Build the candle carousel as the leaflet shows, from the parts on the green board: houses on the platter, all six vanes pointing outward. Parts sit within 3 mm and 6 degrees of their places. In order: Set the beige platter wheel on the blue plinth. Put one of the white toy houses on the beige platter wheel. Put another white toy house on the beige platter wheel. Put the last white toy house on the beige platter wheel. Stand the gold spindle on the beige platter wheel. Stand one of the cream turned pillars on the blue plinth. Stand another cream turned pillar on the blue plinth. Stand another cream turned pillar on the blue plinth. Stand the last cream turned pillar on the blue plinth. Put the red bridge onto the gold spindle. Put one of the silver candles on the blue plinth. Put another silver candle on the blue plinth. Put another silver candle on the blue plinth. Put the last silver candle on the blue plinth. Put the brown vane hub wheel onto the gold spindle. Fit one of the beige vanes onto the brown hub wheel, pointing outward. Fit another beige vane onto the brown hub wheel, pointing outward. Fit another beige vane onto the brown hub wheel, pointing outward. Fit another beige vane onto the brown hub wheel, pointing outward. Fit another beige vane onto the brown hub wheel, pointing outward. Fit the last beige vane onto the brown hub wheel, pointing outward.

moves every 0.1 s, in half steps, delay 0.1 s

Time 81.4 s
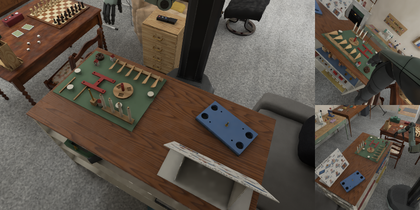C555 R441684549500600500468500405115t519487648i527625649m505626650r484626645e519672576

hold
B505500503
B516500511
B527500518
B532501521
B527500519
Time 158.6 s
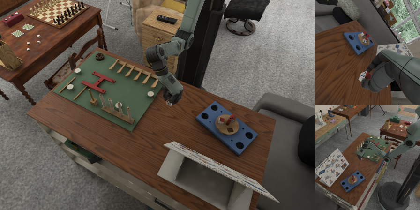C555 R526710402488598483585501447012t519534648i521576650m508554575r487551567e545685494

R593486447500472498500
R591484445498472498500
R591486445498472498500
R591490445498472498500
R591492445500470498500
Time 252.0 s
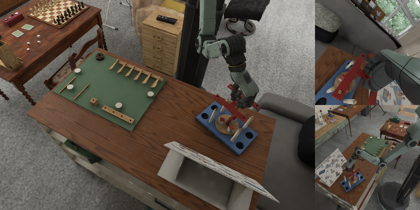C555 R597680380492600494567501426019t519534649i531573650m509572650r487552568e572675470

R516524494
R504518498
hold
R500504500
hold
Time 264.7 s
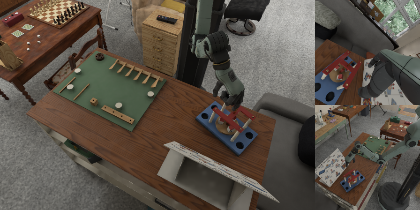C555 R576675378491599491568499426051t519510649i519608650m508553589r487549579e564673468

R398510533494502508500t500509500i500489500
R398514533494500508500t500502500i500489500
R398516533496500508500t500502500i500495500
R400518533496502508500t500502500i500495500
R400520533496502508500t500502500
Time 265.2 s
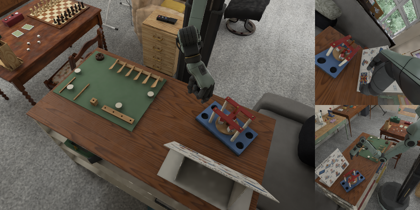C555 R547678387485598485567499426035t519519649i519594650m508553589r487549579e552677476

R400522533496500508500t500499500i500499500
R400524531496500508500t500499500i500499500
R400524531496500506500t500504500i500495500m500500499
R398524531496502506500t500501500i500499500m500500501
R398524529496502506500t500502500i500498500m500500501
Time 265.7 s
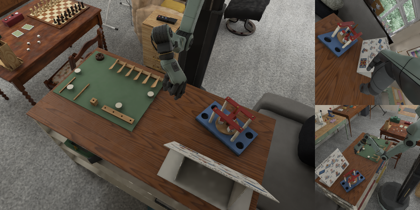C555 R519684395479596480567499426030t519522649i520589650m508552589r487549579e542680484

R400526529496500506500t500499500i500502500m500500501
R400526527496500506500i500501500
R400526527
R400526527498502504500
R398528527496502504500
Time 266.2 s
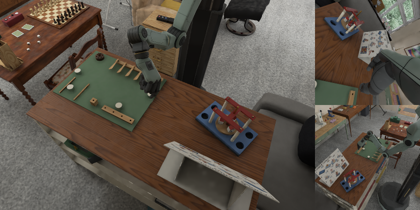C555 R491691403475594477567500426031t519521649i520591650m508552590r487549579e532679490

R398528525498500504500
R400528523498500504500
R404528521
R412528519
R426526515500502504500
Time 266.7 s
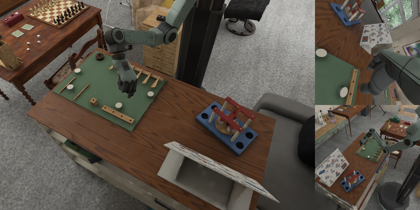C555 R463699409474593475567499426031t519521649i520591650m508552590r487549579e519674492

R450524510
R474520506
R490510502
hold
hold
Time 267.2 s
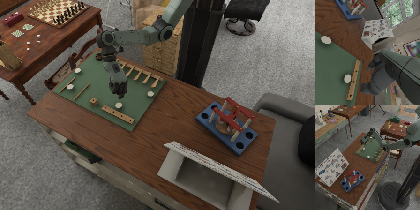C555 R453704411472593475566500425031t519521649i520591650m508552590r487549579e513670493

R500502500
R500510500e500510500
R502524500e500524500
R502538500e500536500
R500550500e500542502
R500548500e500542500
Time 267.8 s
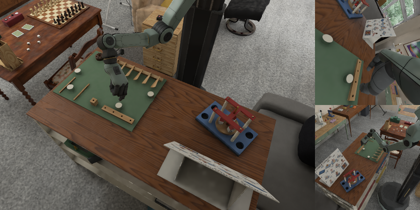C555 R453708411472593476566500425031t519521649i520591650m508552590r487549579e514674493

R500542500e500540500
R500538500e498538500
R500536500e498538500
R500534500e498538500
R500528500e498538498
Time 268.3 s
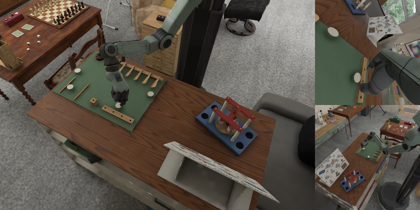C555 R453721411472593476566500425031t519521649i520591650m508552590r487549579e514686493

Re498524498
hold
hold
hold
hold
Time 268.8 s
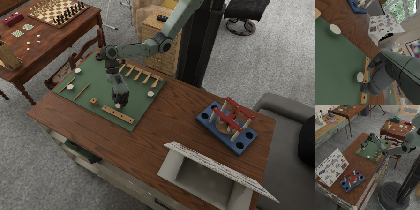C555 R453725411472593475566500425031t519521649i520591650m508552590r487549579e513691493

R500512500
R500522500
R500528500
R500530500
R502524500
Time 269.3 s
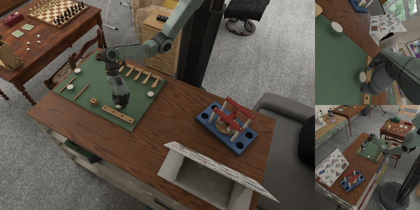C555 R453729411472593476566500425031t519521649i520591650m508552590r487549579e514691493

R500514500
R500506500
hold
hold
Rt500503500i500496500
Rt500505500i500495500
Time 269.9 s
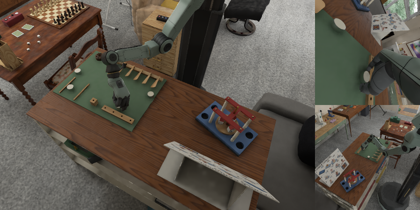C555 R453733411472593476566500425031t519521649i520591650m508552590r487549579e514692494

Ri500495500
Rt500504500i500495500
Rt500504500i500495500
Ri500494500
Rt500504500i500494500
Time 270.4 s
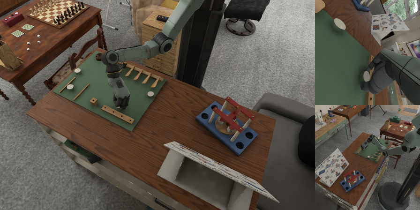C555 R453733411472593476566500425021t520528649i520583650m508552590r487549579e515692494

Rt500501500i500498500
Rt500505499i500495499m500500498r500500499
Rt500506499i501494498m500499496r500500496
Rt500508498i501492498
Rm500500496r500500496
Rt501508499m500500496r500500497
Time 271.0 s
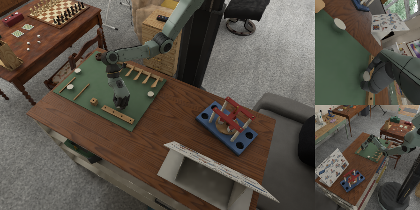C555 R453733411472593476566500425019t519529649i520581650m508552587r487549576e515692494

Rt501507499m500500496r500500497
Rm500500496r500501497
R502492498
R506478496m500501497r500501497
R522468488500504500500
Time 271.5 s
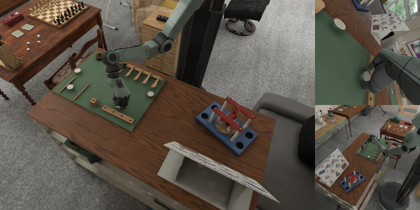C555 R453732411472593475566500425019t519529649i520581650m508552581r487550571e515692494

R546464472500510500500
R568462457500520500500
R581462447500530500500
R587462443500534500500
R589462441500532500500
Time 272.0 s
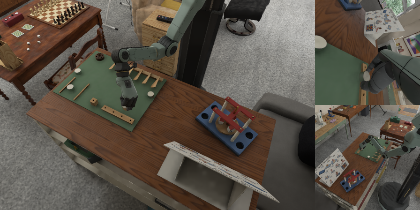C555 R467722402469593480554500416019t519529649i520581650m508553579r487550569e524697491

R589464439500528500500
R587468437500522500500
R587470437500518500500
R587468437498516500500
R587470437498514500500
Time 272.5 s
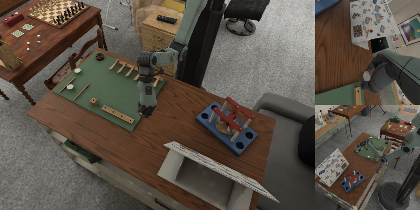C555 R491713386465593489531501405019t519529649i520581650m508553579r487550569e538698483

R587472437500512500500
R587474435500510500500
R587476435500510500500
R587476435498510500500
R589476435498508500500
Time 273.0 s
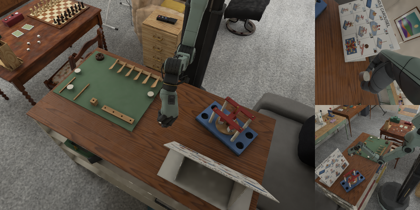C555 R515705368464593493520501402019t519529649i520581650m508553579r487550569e548694471

R589480435500508500500
R589480435500508500500
R589484435498508500500
R589486437498508500500
R591488439498506500500
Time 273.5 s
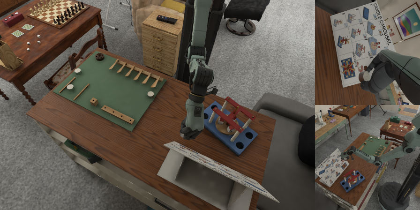C555 R539700351463593497511501401019t519529649i520581650m508553579r487550569e561684458

R593488439498506500500
R595494441498508500500
R597498445498510500500
R596504453498510500500
R592508461498508500500
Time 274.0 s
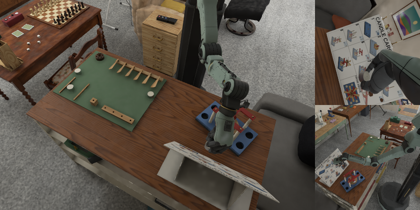C555 R565698335463593500503501400019t519529649i520581650m508553579r487550569e575670446

R588514469498510500500
R586520481498512500500
R586526493498512500500
R586538513498514500500
R584548533498516500500
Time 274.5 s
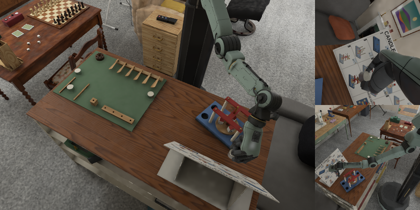C555 R590703328463593504492500400019t519529649i520581650m508553579r487550569e590653440

R574556551500520500500
R559556563500524500500
R543552566500522500500
R529548564500516500500
R518540550502510500500
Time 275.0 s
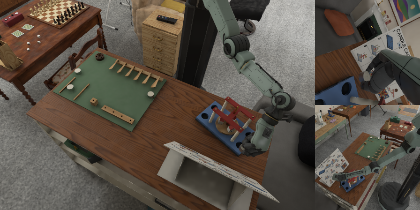C555 R609717342464593510473500404019t519529649i520581650m508553579r487550569e602660447

R510534536502504500500
R504526518
R500524506
R500512500
R500504500
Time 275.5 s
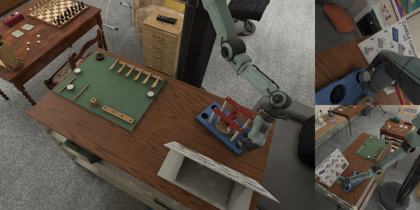C555 R611726350465593512468500405019t519529649i520581650m508553579r487550569e603669453

hold
hold
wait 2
R498502500500500498500
R498504500
R500504500502500498500
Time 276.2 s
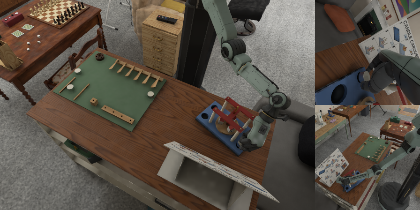C555 R611727350466593512468500405019t519529649i520581650m508553579r487550569e603669453

R500504498502500496500
R500504498
R498506500t502508499m500501499r500501500
R500506500
R500508500
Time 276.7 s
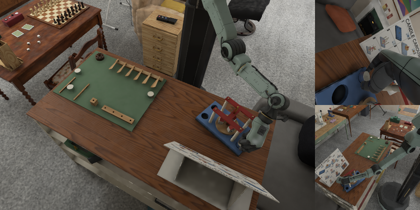C555 R611728350467594513469502405019t520529649i520581650m508553578r487550569e602668452

R500508500
hold
R500500500
hold
hold
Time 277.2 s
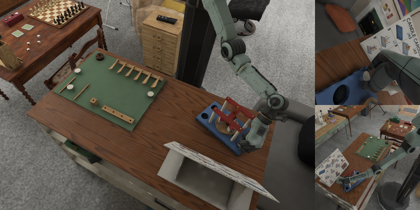C555 R611730350467594513468502405019t520529649i520581650m508554578r487551569e602668452

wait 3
Rt500507499i501494499
Rt500503499i500497499
Rt501500500i500501500
Rt500499500
Ri500501500
Rt500499500i500501500
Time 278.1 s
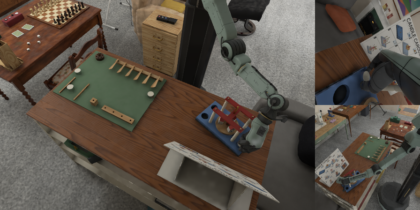C555 R611730350467594513468502405021t521527649i520582650m508554578r487551569e602668452

Rt500498500i500502500
Rt500495500i500506500m500500501r500500501
Rt499497500i499507500m500499506r500498505
Rt499499500i499506500m500500507r500499506
Rm500500507r500499506
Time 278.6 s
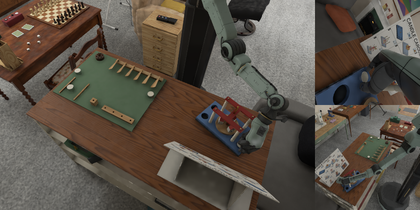C555 R611730350467594513468502405028t520523649i519588650m508553581r487550572e602668452

Ri500499500m500499506r500499505
Rm500500503r500499504
Rm500500502
Rm500500502
Rr500500501
R500488502
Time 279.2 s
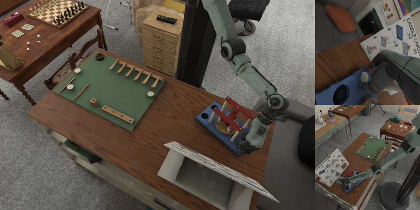C555 R611730350467594513468502405027t520524649i519588650m508552589r487549579e602668452

R500472502
R500454500t500498500i500502500
R502436500
R504416502500502500500t500498500i500502500
R508402504
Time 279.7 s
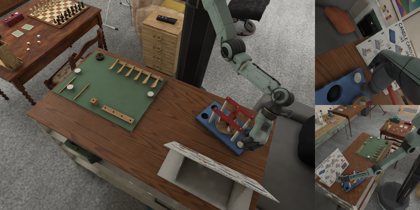C555 R612718350468594512468502405030t520523649i519590650m508552590r487549580e602669452

R500390508500504500500
R488382516500504498500
R462394526500506496500
R434418533500506496500
R408444539500508496500
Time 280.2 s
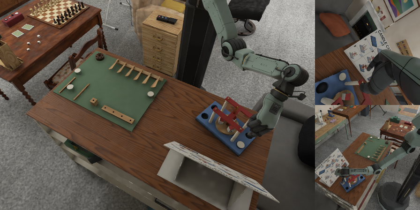C555 R607689355471595512465501406030t520522649i519591650m508552590r487549580e602667451

R388462545500508496500
R376480549500508496500
R372494549500510496500
R370502549500512496500
R370508549500512494500
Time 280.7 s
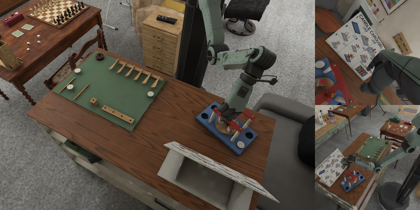C555 R576682367476597511458500409030t520522649i519591650m508552590r487549580e586678454

R372512549498512494500
R371514551498512494500
R373516551498512494500
R373518553496514494500
R375518553496514494500
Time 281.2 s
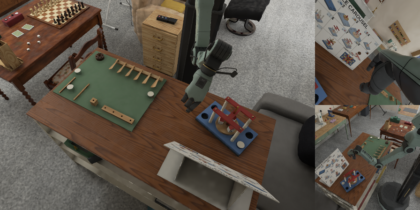C555 R541685380484598510449501414030t520522649i519591650m508552590r487549580e567688462

R375520553496514494500
R375520553496514492500
R377520555494514492500
R377522557494516494500
R379524557492516494500
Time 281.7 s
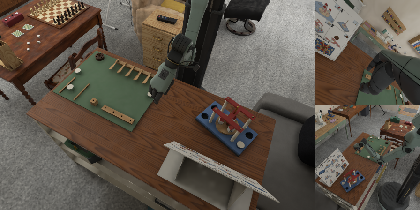C555 R507691395493599507438501422030t520522649i519591650m508552590r487549580e549695472

R381524559492514494500
R379522561492514494500
R379524561492516494500
R381524561492516494500
R383526563494514494500
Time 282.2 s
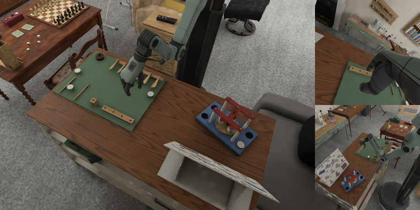C555 R474698411501600500427501431030t520522649i519591650m508552590r487549580e533697484

R383524565492514496500
R385524567492514496500
R387526567492514496500
R387526569492512498500
R387526571492512498500
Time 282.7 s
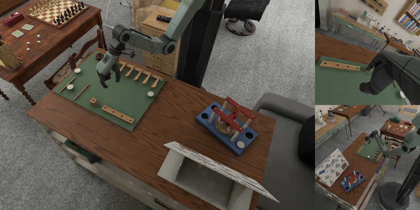C555 R443705428506600493419501441030t520522649i519591650m508552590r487549580e520696495

R389526573494512498500
R391526575494512498500
R391526575494510498500
R393526577494510500500
R401526577494510500500
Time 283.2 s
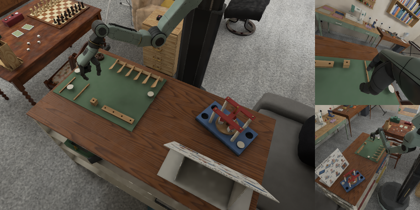C555 R412712448509599486414501449030t520522649i519591650m508552590r487549580e505690505

R411524573494508500500
R419522569496506502500
R423522569498504502500
R431524567498504502500
R441524561
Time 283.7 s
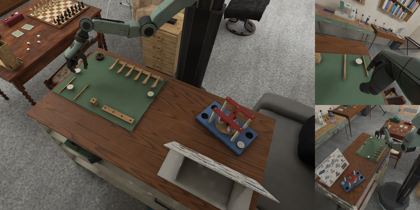C555 R388719468510598482411500454030t520522649i519591650m508552590r487549580e492679514

R458522548
R476520528
R490516510
hold
hold
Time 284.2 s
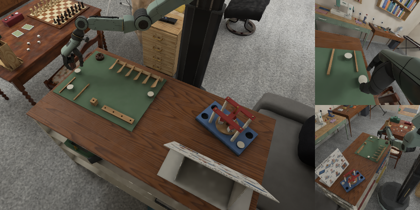C555 R380724478509598481411500455030t520522649i519591650m508552590r487549580e485671519

hold
R502500500
hold
hold
R500510500
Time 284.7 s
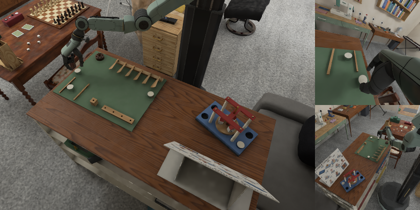C555 R380724477509598481411499455030t520522649i519591650m508552590r487549580e485672519

R500522500500500498500
R500532500
R500534500
R500526500
R500514498
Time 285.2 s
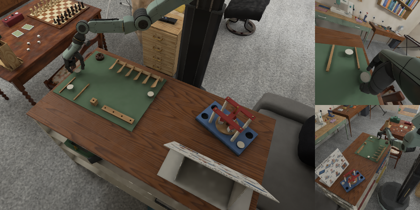C555 R380732477510598481411500455030t520522649i519591650m508552590r487549580e484671519

hold
R500502500
Rt500503500i500498500
Rt500506500i500495500
Rt500506500
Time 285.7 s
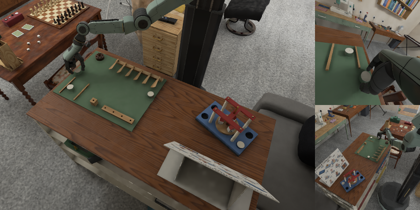C555 R380733477510598481411500455029t520523649i519590650m508552590r487549580e484670519

Rt500505500i500495500
Rt500505500i501495500
Rt500505500i501495500
Rt500505500i501495500
Rt500503499i500497499m500500499r500500499
